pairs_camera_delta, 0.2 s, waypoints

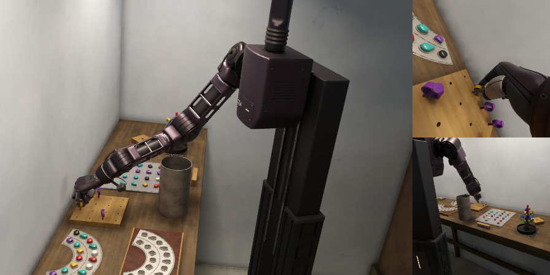R -406 216 1504, -33 80 50, -88 -8 -46, 0, tips 13 34 105, 14 46 106, 5 37 62, -8 34 56, -18 33 50. Base. Camera 1740, 10 -91 -41

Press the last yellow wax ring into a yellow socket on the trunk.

position x=+0 y=-6 z=-3 thumb thumb_x=+0 thumb_y=+4 thumb_z=-2 index index_x=+0 index_y=-5 index_z=-2 middle middle_x=+0 middle_y=+0 middle_z=-1 ring ring_x=+0 ring_y=+0 ring_z=-2 little little_x=+0 little_y=+0 little_z=+0 | base forward=+0 left=+0 turn_left=+0.0
